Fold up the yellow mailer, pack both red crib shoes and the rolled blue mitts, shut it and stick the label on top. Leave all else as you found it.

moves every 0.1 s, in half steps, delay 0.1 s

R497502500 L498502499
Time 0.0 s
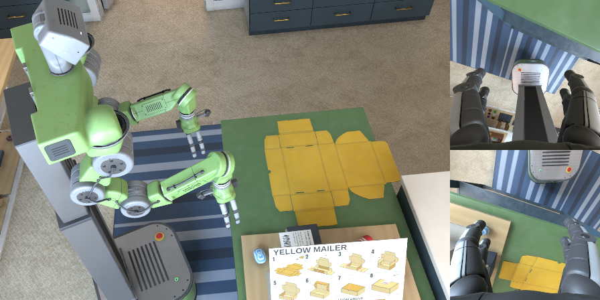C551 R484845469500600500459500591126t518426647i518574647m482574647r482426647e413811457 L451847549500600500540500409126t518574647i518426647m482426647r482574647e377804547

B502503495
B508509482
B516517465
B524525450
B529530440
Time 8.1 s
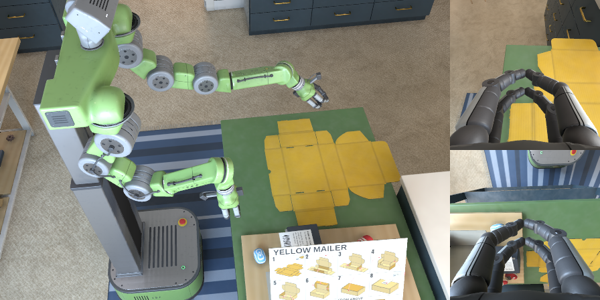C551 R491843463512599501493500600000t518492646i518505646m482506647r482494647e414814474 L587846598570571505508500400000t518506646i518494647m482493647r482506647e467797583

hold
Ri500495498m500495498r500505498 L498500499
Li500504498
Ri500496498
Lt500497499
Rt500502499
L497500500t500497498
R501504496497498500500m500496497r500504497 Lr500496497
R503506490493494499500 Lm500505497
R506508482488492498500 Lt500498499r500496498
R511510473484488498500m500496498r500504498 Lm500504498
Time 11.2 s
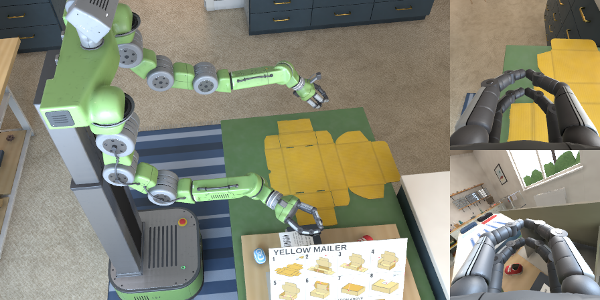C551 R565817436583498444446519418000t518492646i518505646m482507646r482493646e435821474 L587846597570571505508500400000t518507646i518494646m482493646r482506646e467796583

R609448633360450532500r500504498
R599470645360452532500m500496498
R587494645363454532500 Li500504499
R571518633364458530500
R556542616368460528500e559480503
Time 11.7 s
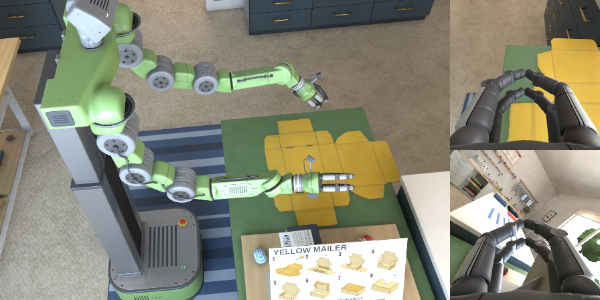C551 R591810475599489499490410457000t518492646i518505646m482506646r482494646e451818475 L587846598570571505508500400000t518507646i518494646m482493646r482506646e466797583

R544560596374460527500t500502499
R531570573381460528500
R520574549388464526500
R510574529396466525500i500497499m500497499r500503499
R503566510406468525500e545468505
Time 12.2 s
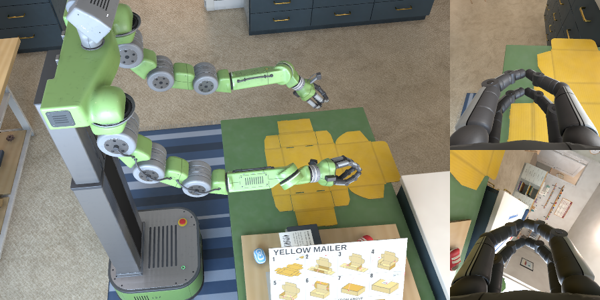C551 R599828493594525524509416553000t518492646i518505646m482506646r482494646e462812476 L587846598570571505508500400000t518507646i518494646m482493646r482506646e466797583

R498558493416470525500e540472504 Lr500497499e504496501
R494550482426474526500
R490538477436476523500
R489530476445480521500i500496498
R489524476454484517500
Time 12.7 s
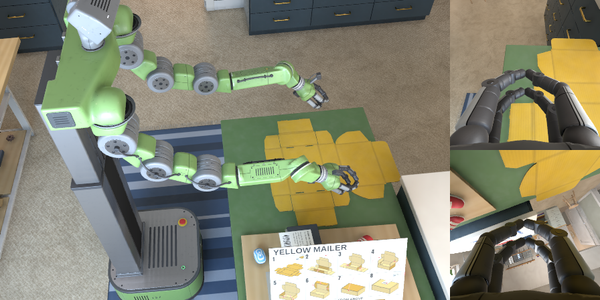C551 R598843489577562514499479598000t518492646i518505646m482507646r482493646e472804477 L587846598570571505508500400000t518507646i518494646m482493646r482506646e466797583

R489516478464486513500
R491510483474490510500
R494506488484496508500
R497504495492498504500
hold
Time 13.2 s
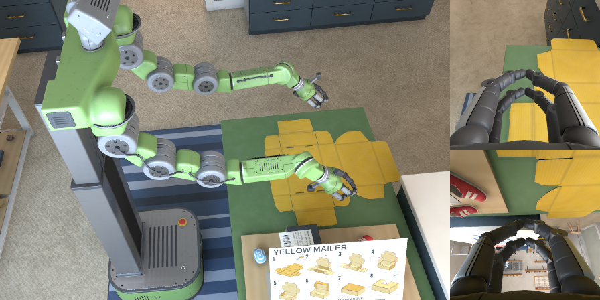C551 R596846484571571505493500600000t518492646i518505646m482507646r482493646e474801478 L587846598570571505508500400000t518507646i518494646m482493646r482506646e466797583

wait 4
R496498499
hold
hold
Rm500496499r500504499
hold
hold
Rm500496498r500504498
R500498500 L497498500501500498500
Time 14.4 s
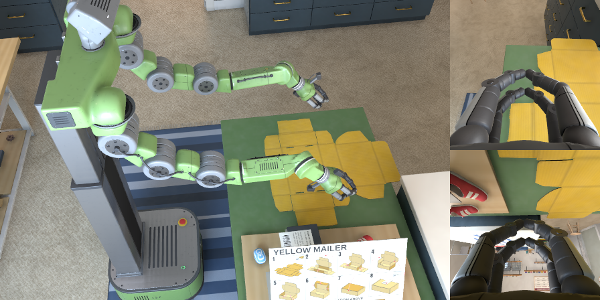C551 R596846484571571505492500600000t518492646i518505646m482506646r482494646e474801478 L587846598570571505508500400000t518507646i518494646m482493646r482506646e466797583

R500498500502500501500
R497500500
hold
hold
Ri500497499
R497510500e504504501 L497510498e504502501
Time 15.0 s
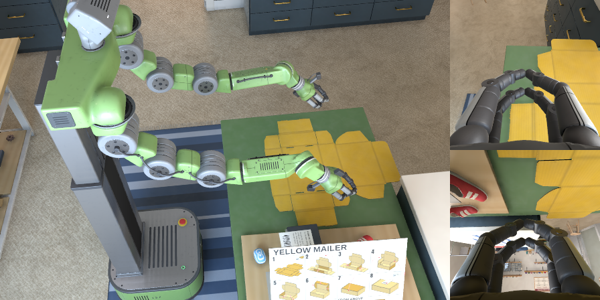C551 R596846484570571506492500600000t518492646i518505646m482506646r482494646e474801478 L587846598571570506508500400000t518507646i518494646m482493646r482506646e466797583

R497524500e504520501 L497526498e504518501
R498540499e504532501 L497542500e506532502
R500550500r500503498e504538501 L499550502e506538502
R498554499m500497498e504540501 L499552502e506540502
R497550500e504538501 L498548499e504540501
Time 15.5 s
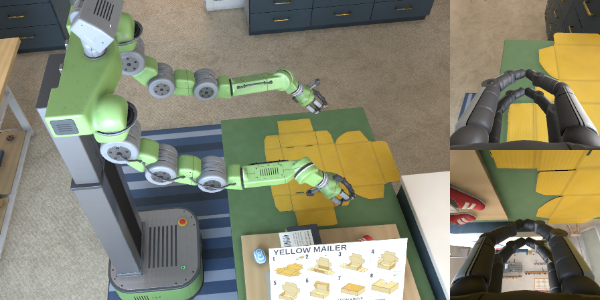C551 R596856484570571506492500600000t518492646i518505646m482506646r482493646e475808478 L587856598571571506508500400000t518507646i518494646m482493646r482506646e466804583

R497544500e504536501 L498544499e504538501
R497540500m500497499e504536501 L497540500e504536501
R498534499e504536501 L497534500e504536501
R498522499e504528501 L497522500e504528501
L498508499m500504499
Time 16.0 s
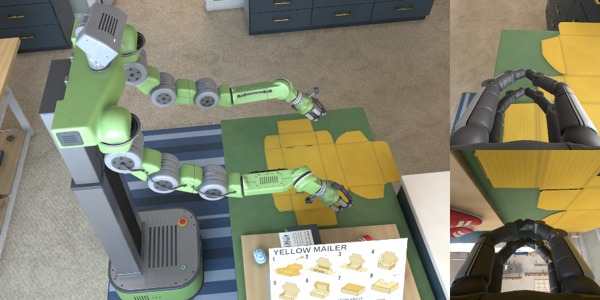C551 R596867484570571506492500600000t518492646i518505646m482507646r482494645e474820478 L587867598571570506508500400000t518507646i518494646m482493646r482506646e466817583

Ri500496498
hold
Li500503498r500496498
hold
R499512502 L498512499
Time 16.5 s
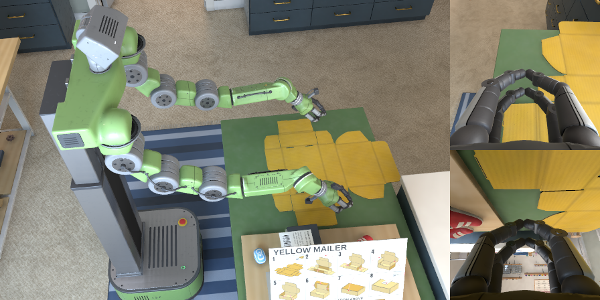C551 R596867484570571506492500600000t518492646i518505646m482507646r482493645e474822478 L587867598571570506508500400000t518507646i518494646m482494646r482506646e466818583

R496536505500500497500 L498536493i500503499
R495552506 L497552490500502500500
R495550506 L498548493
R498536506 L497536495
R495528503 L497524495
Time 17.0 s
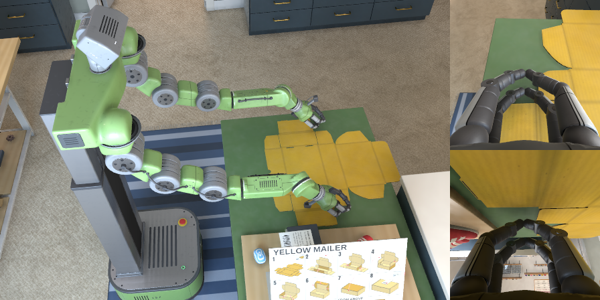C551 R596877486571570506492500600000t518492646i518505646m482507646r482493645e474823478 L587877596571571505507500400000t518507646i518493646m482494646r482506646e467819582

R490516503m500496499 L489518494
R480510502t500504498i500495498m500494498r500506498 L481510495r500497499
R476510501t500510495i500486493m500485493r500515493 L478510495499500502500
Rt500516492i500478488m500477488r500523488 L484510498
R493508499
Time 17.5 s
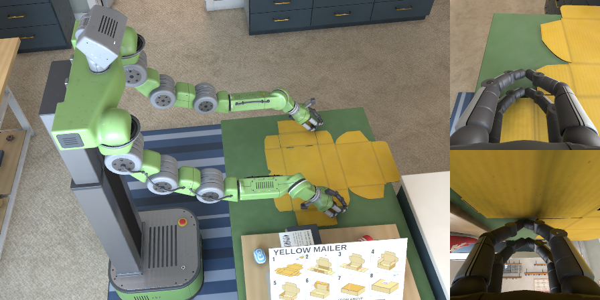C551 R593879487571570506492500600000t518493645i518504645m482505645r482495645e471826479 L584878595571570505507500400000t518507646i518494646m482494646r482506646e464822582

Li500504499
Rr500522488
Rm500477488r500523488 B498502500
Li500504498m500503498 B491509501
Rt500516493 B480519501
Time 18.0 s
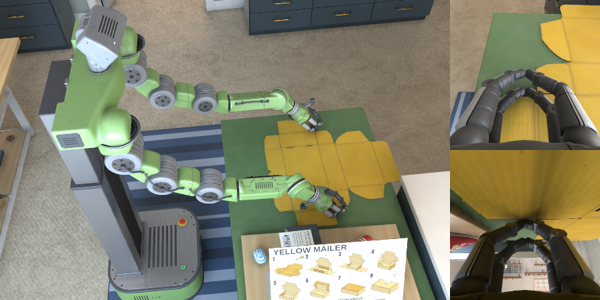C551 R592879487571570506492500600000t518493645i518503645m482505646r482495646e470826480 L584878595571570505507500400000t518507646i518494646m482494646r482507646e463822583

R488508506 B469529502
Ri500479489 Lm500503499 B462535503
Rt501516492 B460537503
B462535502
B469529502
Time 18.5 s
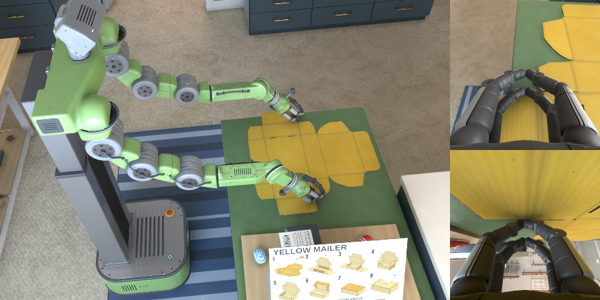C551 R572879505571570506491500600000t518493646i518504646m482505646r482495646e453827493 L563879613571570505508499400000t518507646i518494646m482494646r482507646e446823597

Ri500478487 B479520501
Rt500513494i500481490m500480490r500520490
hold
Rt500515493i500479488m500477488r500523488 Li500503499
Rt500516492i500478487m500476487r500524487
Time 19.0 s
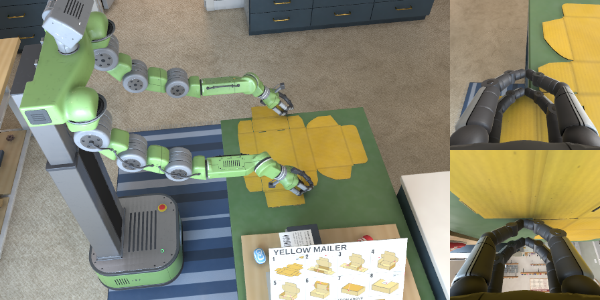C551 R565879511571570506491500600000t518493646i518504646m482505646r482495646e444826502 L555879619571571506508500400000t518507646i518494646m482493646r482505645e436822605

hold
Lm500505498
hold
hold
hold
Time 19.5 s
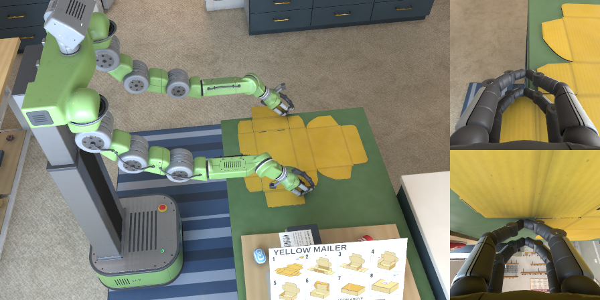C551 R565879511571570506491500600000t518494646i518504646m482505647r482495646e444826502 L556879619571571505508500400000t518507646i518494646m482492646r482504645e436822605

R480504497500500500500 L482504496
R461506495 L461506495
R445506492 L445506492r500500499
R436506490 L435506492
R431506491 L429508490
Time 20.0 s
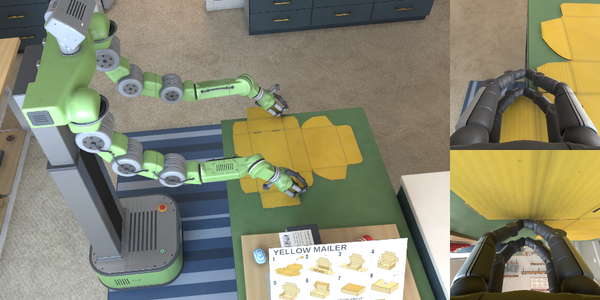C551 R555879510571570506491500600000t518494646i518504646m482505647r482495646e433834501 L546879618571570506508500400000t518507646i518494646m482492646r482504644e425830603

R426506490 L426508490m500504498
R423506490 L425508489
R422506489 L422508489
R422506489 L422508489r500500501
R423506490 L422508489
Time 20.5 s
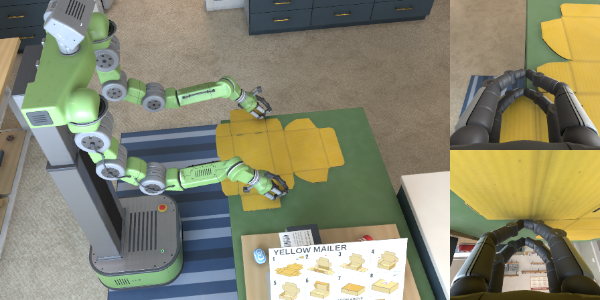C551 R537879507572570506491500600000t518494646i518504646m482505647r482495646e418842499 L528879615571570506508500400000t518507646i518494646m482492646r482505644e409837601

R428508491 L428508491
R435508492 L435510492
R442506492 L444510494
R454506494 L454510494
R472506496 L471510498
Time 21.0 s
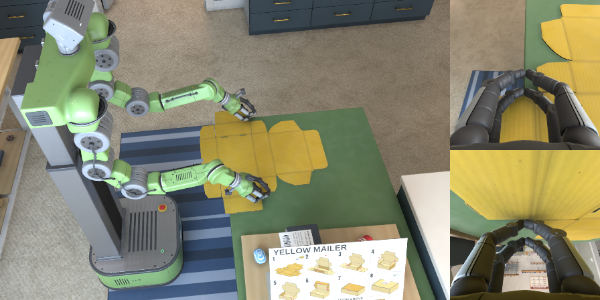C551 R520879505572569506491500600000t518494646i518504646m482505647r482495646e399847498 L510879613571570505508500400000t518507646i518494646m482492646r482505644e390841598

L488510498
hold
hold
R497492500t500515492i500479488m500477487r500523487 L497486500
R500478500t500505496i500490494m500488493r500512493 L497462498
R502466501t500487500i500512500m500510499r500489499 L493448487501504498500
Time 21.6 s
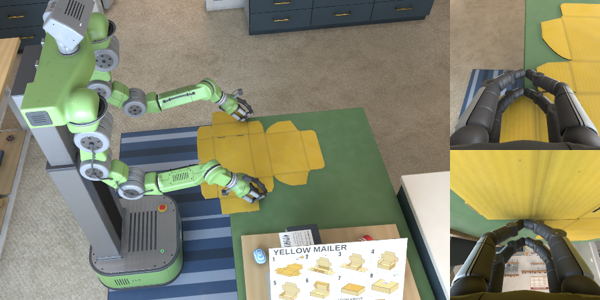C551 R519878505571570506491500600000t518494646i518504646m482505647r482495646e398847498 L509877613570571506508500400000t518507646i518494646m482492646r482506645e389840598

R499464504499500502500t500479501i500527501m500526500r500474501 L481456469500508500500
R496468515499500507500t500476501i500529502m500527501r500473501 L466476450502512501500
R493476528500500513500i500521501 L454496436502516501500
R489488540499500517500 L449506429500518500500
R486500547497500523500 L449506429500518500500
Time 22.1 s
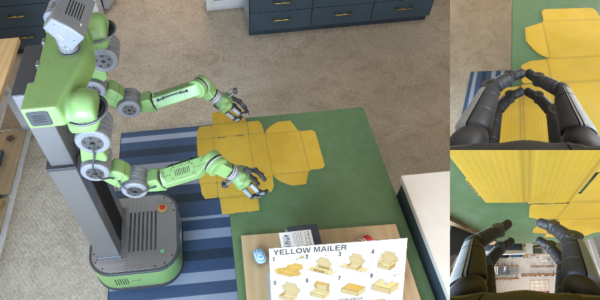C551 R518870509566575506491500600047t518468647i518531647m482531647r482469647e403844500 L501869600570571499498501400000t518507646i518494646m482492646r482506645e379839596

R485506552497500526500 L449508429501518498500r500498499
R485506552499500524500 L449508429501518498500
R485506552499498524500 L448508428501518498500
R485506552499498524500 L446506429501518498500
R485506552499500524500 L444508432500520497500i500504498
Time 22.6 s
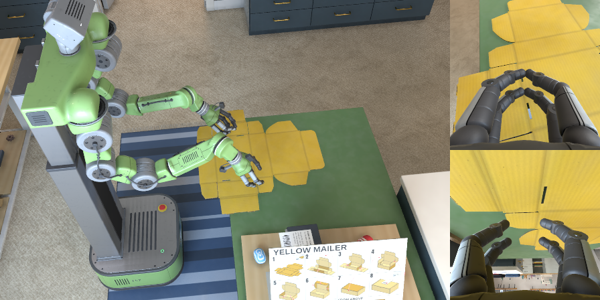C551 R514871521550587504491500600050t518467646i518533647m482533647r482467647e410840503 L488871582570570490483503401000t518507646i518494646m482492646r482506645e368839597

R485506552499500524500 L440510437500520497500m500504498
R485506552499500524500 L432512444498518496500m500504499
R485506552499500524500 L426512452497518495500e438494527
R485508552499500524500 L420514462495518493500m500504499
R485506552499498524500 L417516470493516492500
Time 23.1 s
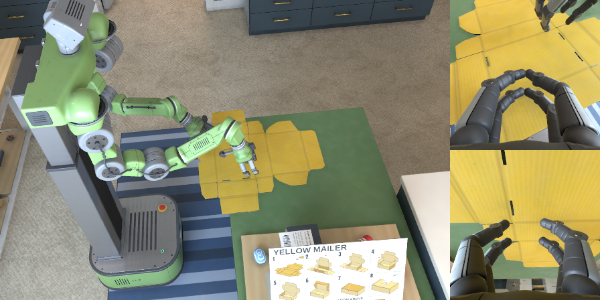C551 R509873536529596503491500600050t518467646i518533647m482533647r482467647e420833510 L471873566570568478467503406000t518507646i518494646m482493646r482506645e354838602

R485506552499498524500 L415518479492516491500r500497499
R485508552499500524500 L414518483492516491500
R485508552497500523500 L413518484490514490500
R486506547498500522500 L419518487492512491500
R490504528500500513500 L448512492495508493500
